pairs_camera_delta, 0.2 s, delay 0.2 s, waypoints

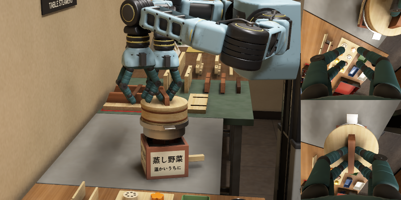R 39 -16 1455, 1 96 26, 98 -5 18, 10, tips 19 -12 131, 19 14 131, -19 14 131, -19 -13 131. L -31 -9 1314, 0 96 27, 95 -9 30, 25, tips 18 21 131, 19 -20 131, -19 -21 131, -19 20 131. Base. Camera 1471, -1 -96 -27

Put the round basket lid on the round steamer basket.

R: position x=+0 y=-16 z=-3 rotation rx=+0.0 ry=+0.5 rz=+0.1 grip=+17 thumb thumb_x=+0 thumb_y=-10 thumb_z=+0 index index_x=+0 index_y=+7 index_z=+0 middle middle_x=+0 middle_y=+8 middle_z=+0 ring ring_x=+0 ring_y=-9 ring_z=+0 | L: position x=+0 y=+0 z=+0 rotation rx=+0.2 ry=+0.1 rz=+0.0 grip=+1 index index_x=+0 index_y=+0 index_z=+0 middle middle_x=+0 middle_y=+1 middle_z=+0 ring ring_x=+0 ring_y=-1 ring_z=+0 | base forward=+0 left=+0 turn_left=+0.0
